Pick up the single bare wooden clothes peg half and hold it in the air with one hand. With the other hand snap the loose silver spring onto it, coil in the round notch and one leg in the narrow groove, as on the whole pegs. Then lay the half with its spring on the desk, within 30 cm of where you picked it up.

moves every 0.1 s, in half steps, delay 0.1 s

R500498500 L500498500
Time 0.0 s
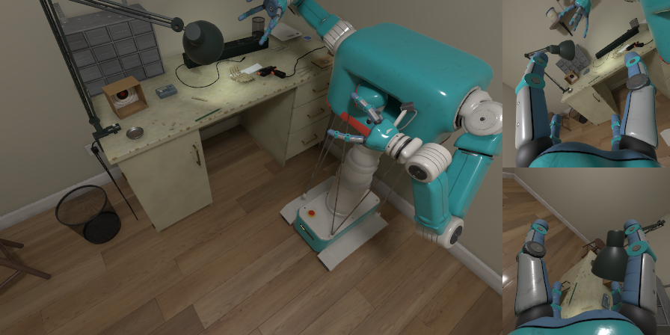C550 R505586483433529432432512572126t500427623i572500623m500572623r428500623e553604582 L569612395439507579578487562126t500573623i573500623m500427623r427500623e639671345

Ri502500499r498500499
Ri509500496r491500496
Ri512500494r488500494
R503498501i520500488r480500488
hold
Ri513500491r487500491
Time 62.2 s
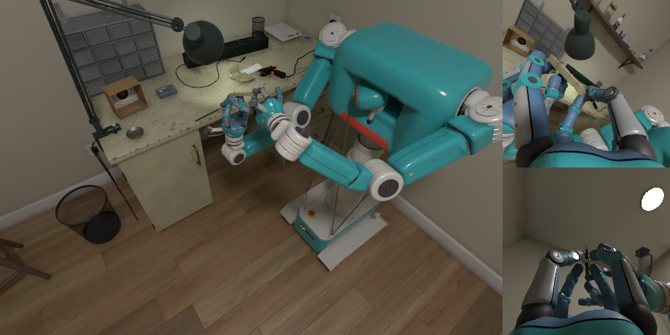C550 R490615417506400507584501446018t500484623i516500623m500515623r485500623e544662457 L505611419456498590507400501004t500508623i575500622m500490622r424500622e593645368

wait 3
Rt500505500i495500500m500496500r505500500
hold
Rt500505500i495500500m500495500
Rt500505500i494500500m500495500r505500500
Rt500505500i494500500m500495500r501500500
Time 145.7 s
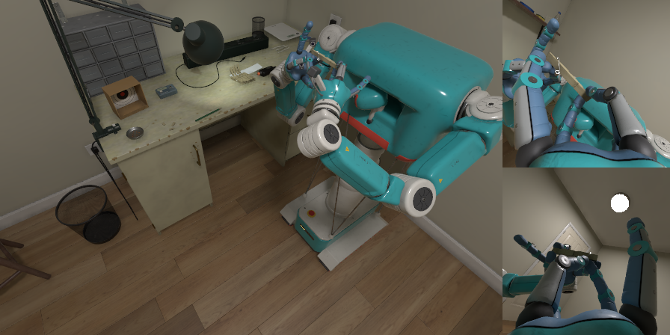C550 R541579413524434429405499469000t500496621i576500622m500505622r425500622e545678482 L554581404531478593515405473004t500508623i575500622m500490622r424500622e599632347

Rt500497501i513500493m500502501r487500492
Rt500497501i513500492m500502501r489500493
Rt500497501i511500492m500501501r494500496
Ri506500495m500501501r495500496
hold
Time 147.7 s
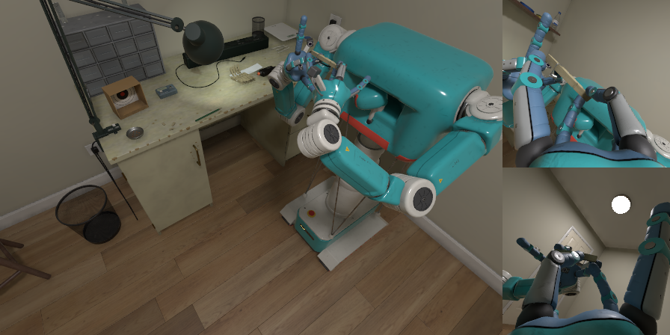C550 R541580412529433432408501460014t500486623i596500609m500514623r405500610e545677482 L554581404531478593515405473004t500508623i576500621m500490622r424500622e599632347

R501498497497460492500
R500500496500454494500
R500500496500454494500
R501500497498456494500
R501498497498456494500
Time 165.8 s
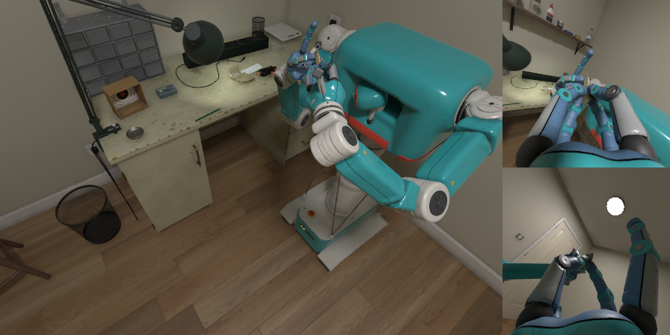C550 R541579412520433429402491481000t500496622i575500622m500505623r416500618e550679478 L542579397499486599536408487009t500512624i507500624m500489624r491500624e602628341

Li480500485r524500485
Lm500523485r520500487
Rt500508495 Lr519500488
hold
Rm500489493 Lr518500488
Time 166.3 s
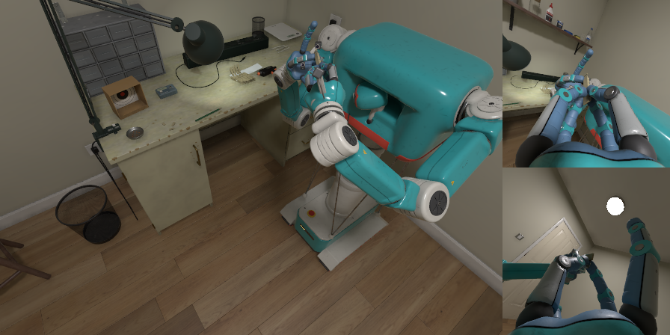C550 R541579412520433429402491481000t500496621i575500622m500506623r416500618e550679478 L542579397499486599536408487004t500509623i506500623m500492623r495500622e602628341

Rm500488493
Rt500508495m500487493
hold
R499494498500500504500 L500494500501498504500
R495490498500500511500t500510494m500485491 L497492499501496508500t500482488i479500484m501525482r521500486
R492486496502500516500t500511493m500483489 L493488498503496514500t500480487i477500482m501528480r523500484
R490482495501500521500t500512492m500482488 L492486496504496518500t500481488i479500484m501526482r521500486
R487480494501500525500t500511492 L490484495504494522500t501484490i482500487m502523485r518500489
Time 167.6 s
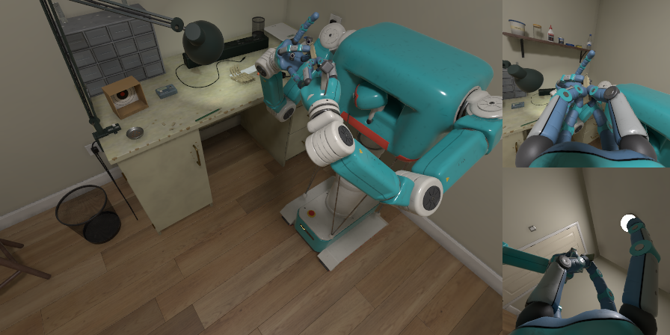C550 R536572409540444428410461480000t500497621i575500622m500506623r416500618e532667477 L538574395497480598561422487004t500509623i506500623m500492623r495500623e599626344

R486476492500498528500 L490482495505492524500t501483490m502523484
R485476493499498526500 L490482495505492524500t501483490m503523484
R486476492499496526500 L490480495503492525500t501483490m503524484r517500489
R486476492499496526500 L490480495503492525500t501483490m503524484
R486476492497496527500 L490482495505492524500t501483490m503524484
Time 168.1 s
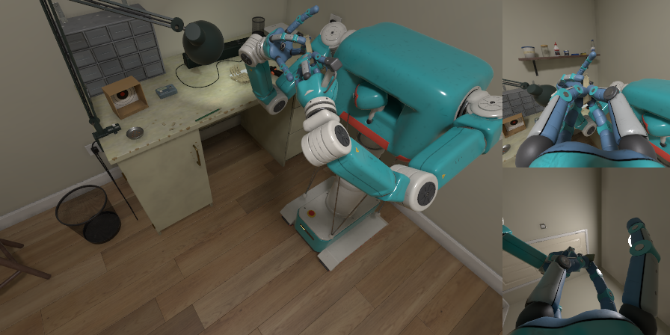C550 R532567407555456430423440478000t500496621i575500622m500506623r416500618e522654474 L534569393495476597579439489004t500509624i506500623m500492623r495500623e596624347

R485476493497496527500 L490482495504492522500t501483489m503524483
R485476493499496526500 L490482495504492522500t501483489m503524483
R486476492499494526500 L490482495503490525500t501483489i482500488m503524483
R486476492497494527500 L490482495503490525500t501483489m504524483
R486476490497494527500 L490482495505490524500t501483489m504524483
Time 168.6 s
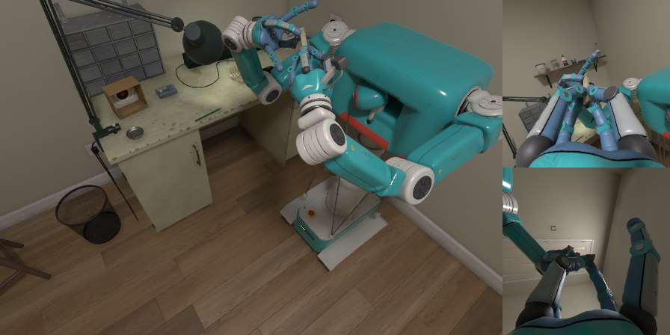C550 R527561405570472434444421475000t500496621i575500622m500506623r416500618e514636470 L530565391493471595592461495004t500509624i506500623m500492624r495500623e593621350

R486474492496492525500 L490482495504490522500t501483489m504524483
R486476492496492525500 L489482493504490522500t501482489i481500487m504525482r518500489
R486476492496492525500 L490482495505490524500t501483489i482500488m504524483r516500490
R486474492496492525500 L490482495503490525500t501483489m504524483
R488476492498492522500 L492482495501490521500t501483489m504524483
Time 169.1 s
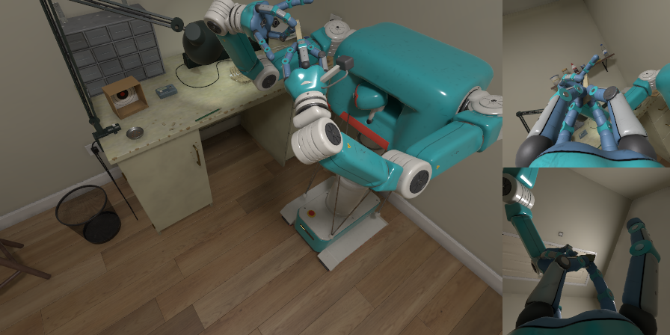C550 R524556402579486440465410474000t500496621i575500622m500506623r416500618e511621467 L527561389491466594598480502004t500509624i506500623m500492624r495500623e591618352

R491478493497492520500 L494484496502492518500t501483489m504524483
R492482496497494516500 L495488498503494514500t501483489m504524483
R495486498498496511500 L496490500502496510500t501483489m504524483
L500494500502498506500t501483489m504524483r515500491
Lt501483489m504524483
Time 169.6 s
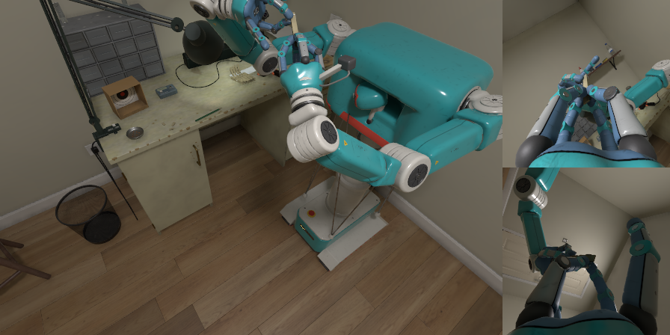C550 R521552401584499446483405474000t500496621i575500622m500506623r416500618e512605464 L524557388490463592600496509004t500509624i506500623m500492624r495500623e590615354

L503498501500500500500t501482489m504524483
R501496502 Lt502482489m505525483
Lt502482489m505525483
Lt502482488m505525482
Lt502482488m505525482r514500491
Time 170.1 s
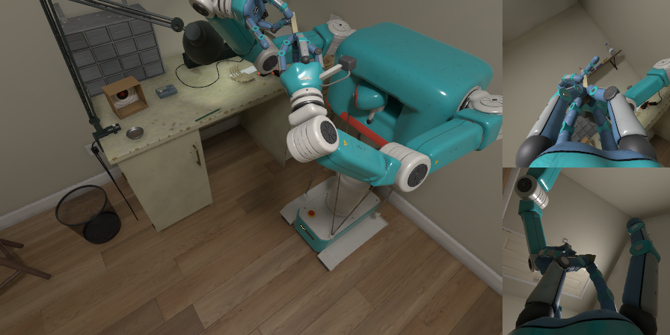C550 R521552401584500446483405474000t500496621i575500622m500506623r416500618e512605464 L525557388490463592600496509004t500509624i506500623m500492624r495500623e590615354

Lt502482488m505525482
R501496502498500501500 Lt502482488m505525482
R501498502493498498500 Lt502482489m505525482r514500492
R503498501483498495500 Lt502482488i482500487m505525482
R502498499473496491500 Lt502480487i479500485m505527479r517500490
R502498499465492487500 Lt502482488i482500487m505525482r514500492
R502500499460492485500 Lt502482488m505525481r513500492
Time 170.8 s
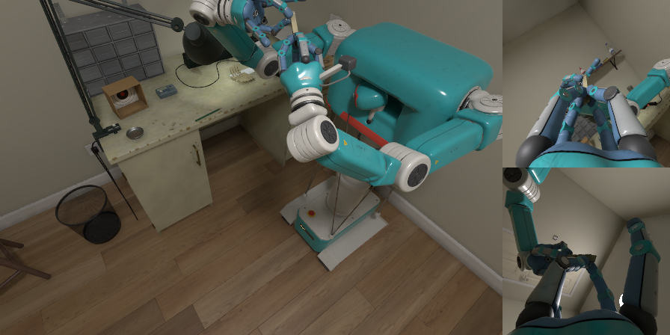C550 R521552400585488449479403488000t500496621i575500622m500506623r416500618e513608463 L525557388490463592600496509004t500509624i506500623m500492623r495500623e590615354

R502500499459492481500 Lt502481487i480500486m505526480r515500491
R502498499460490478500t500512493m500477484 Lt502479486i478500484m505528478r517500489
R503496497464486477500 L501500502t502478484i475500481m505531475r520500486
R502496495468480476500 Lt502477484i474500480m505532474r521500486
R502496495472474476500m500474481 Lt502477484m505531474
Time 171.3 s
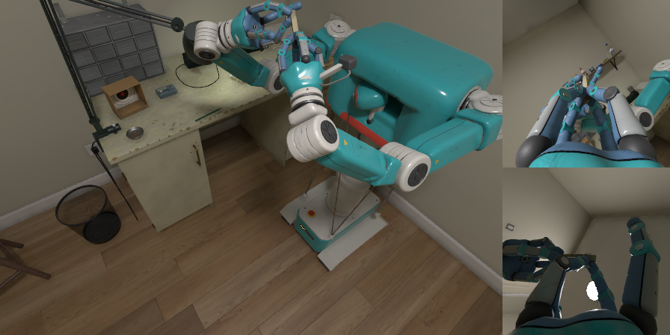C550 R521552400584455471459411519001t500496621i575500622m500510625r416500618e520619454 L525557387490462592600496509004t500509623i506500623m500492623r495500623e590614354

R505496496473474474500 Lt502477484m505531474r520500486
R508494497475476473500 Lt502477484m505532474
R507498495477476472500 Lt502477483m505532473
R506496498478480474500 Lt502477483m505532473
R504494500483500487500 Lt502477483m505532473
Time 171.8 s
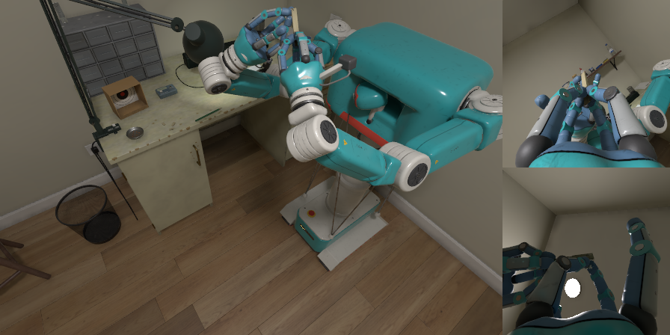C550 R521551399573432502433429524000t500499619i575500622m500505622r416500618e529617445 L525557388491462592600496509004t500509623i505500622m500492623r495500623e590615354

R501496502489522504500m500479485 Lt502479486i478500484m506529477r516500490
R496496508495538515500 Lt502482489i482500488m505525482r512500493
R498496507497546520500 Lt502482489m505525482
R500496506498550524500 Lt502482489m505525482
R500494506498550524500t500506496m500482487 Lt502482488m505525482
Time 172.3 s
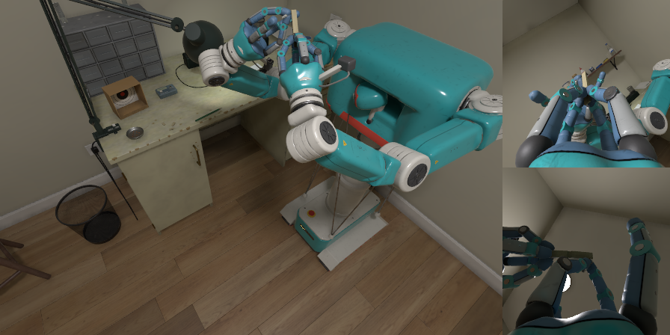C550 R520551400579442480456424548000t500500619i575500622m500505623r416500618e525622449 L524557388491462592600496509004t500509624i505500623m500492623r495500623e590615354

R499494509498548522500t500502499i499500501m500488492 Lt502482488m505525482
R501494508498548522500t500501500m500489494 Lt502482488i483500489m505525482
R501494508498548522500 Lt502482488m505525482
R503494508499548522500m500490494e476524534 Lt502482488m505525482
R503494508500548523500 Lt502482488m505525482
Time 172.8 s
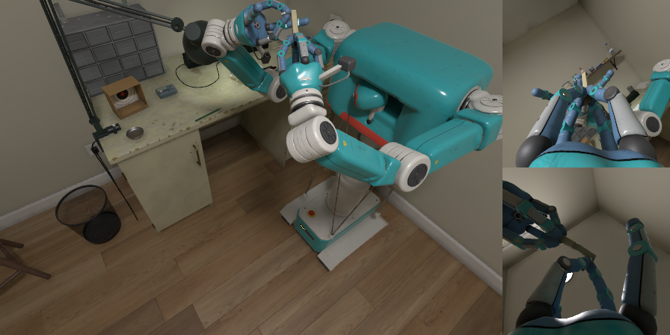C550 R520551401572457445499420560000t500498621i575500622m500502622r416500618e520629457 L524557388491462592600496509004t500509624i505500623m500492623r495500623e590615354

R505494507498548524500t500503498i501500499m500493496 Lt502482488m505525482
R505494507498548522500 Lt502482488m505525482
R507496506498548522500 Lt502482488m505525482
R507496506498548524500 Lt502482488m505525482
R507496506498548524500 Lt502482488m505525482
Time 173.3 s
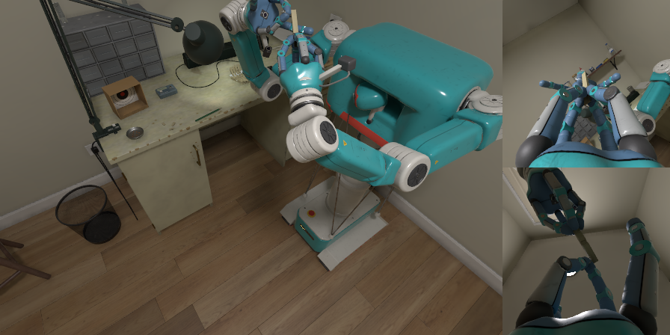C550 R520550402547470417543426551000t500498620i575500622m500502621r416500618e515633466 L524557388491462592600496509004t500509624i505500623m500492623r495500623e590615354

R507494506500548523500 Lt502481488m505525482
R506496504501544521500 Lt502482488m505525481
R508496504504536511500 Lt502482488m505525481
R507496502510524498500 Lt502482488m505525481
R504494500518508480500t500504498m500495497 Lt502482488m505525481
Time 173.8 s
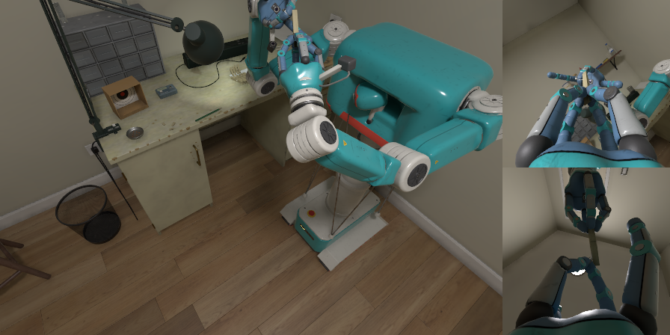C550 R521550402518478404567432528000t500498620i576500622m500502621r416500618e511632473 L525557388491462592600496509004t500509623i505500623m500492623r495500623e590615354

R503494501523494464500e498472490 Lt502482488m505525481
R502496499527488458500 Lt502482488m505525481
R502496499529486457500 Lt502482488m505525481
R502496499528486460500 Lt502482488m505525481
R502496499525486465500 Lt502482488m505525481
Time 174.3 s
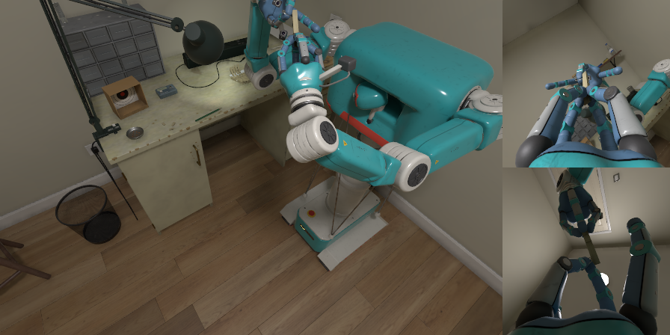C550 R521550402522495403535407512000t500499621i576500622m500502622r416500618e510623471 L524557388491462592600496509004t500509623i505500623m500492623r495500623e590615354

R503496501520488473500 Lt502482488m505525481
R503494501515492482500 Lt502482488m505525481
R501496502507496491500 Lt502482488m505525481
Lt502482488m505525481
R503496501500500500500 Lt502482488m505525481
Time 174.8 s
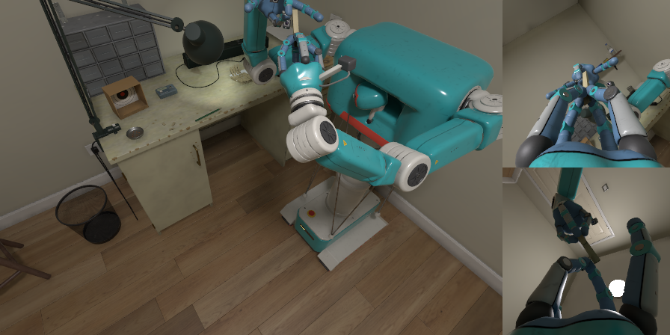C550 R521550402529503404520402503000t500499621i576500622m500502622r416500618e509619470 L525557388491462592600496509004t500509623i505500623m500492623r495500623e590615354

R503496501 Lt502482488m505525481
Lt502482488m505525481
Lt502482488m505525481
Lt502482488m505525481
Lt502482488m505525481
R501498502 Lt502482488m505525481
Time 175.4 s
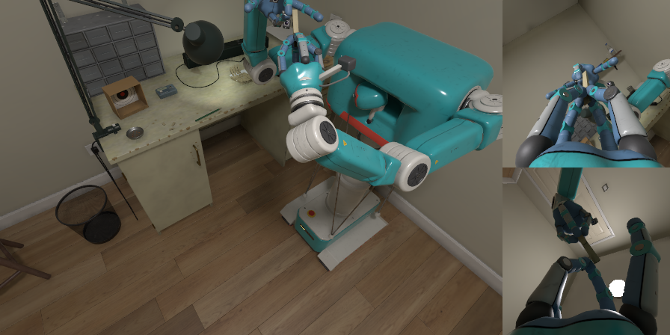C550 R521550401529503404520402503000t500499621i576500622m500502622r416500618e509619470 L524557388491462592600496509004t500509623i505500623m500492623r495500623e590615354

R491502510 Lt502482488m505525481
R482510520501500497500 Lt502482488m505525481
R490522531505500485500 Lt502482488m505525481r512501493
R506532538511502472500 Lt502482488m505525481
R513546553519502459500e499546522 L504498500501502491500t502482488m505525481
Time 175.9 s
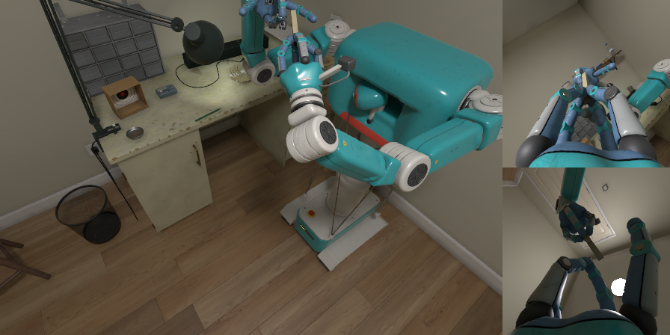C550 R518553405529503404515401501000t500499621i576500622m500502622r416500618e508622473 L524557388490463592600496509004t500509623i505500623m500492623r495500623e590615354

R514560567523502451500 L504502500501506480500t502481488m505525481
R511568575526504448500t500505497 L504508499502510465500t502481488m505525481
R506570581528506449500t500507495m500492495 L504510499501516451500t502482488m505525482
R504570586530506448500t500508494m500490494 L508512497502520437500t502482488m505525482
R499572590531508450500t500509493m500488492 L508516499505522426500t502481488m505525482
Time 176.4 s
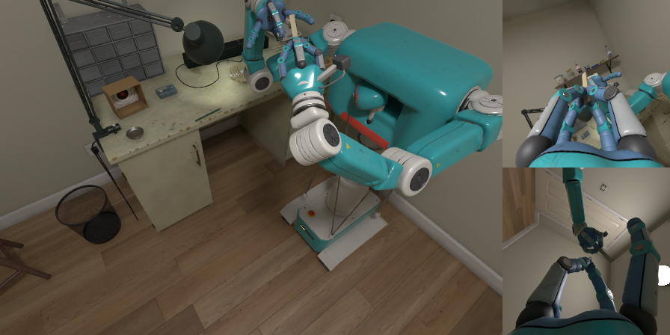C550 R521570423528511405471406481000t500499620i576500622m500502622r416500618e508636484 L525560387488464593596471501004t500509623i505500623m500492623r495500623e591617352

R493576592531510452500t500508495m500480486 L506518500507522421500t502481488m505525482
R491578593531510452500t500509494m500477483e510548607 L506518500508520418500t502481488m505525482r511501494
R488576594532512454500e515540627 L508518499508520418500t502481488m505525482r511501494
R485574593533514458500t500508495m500480486e525530631 L508518499509520420500t502481488m505525482r511501494
R483576592536516459500t500506496i499500501m500482488e537526629 L508516497511518419500t502481488m505525482r511501494
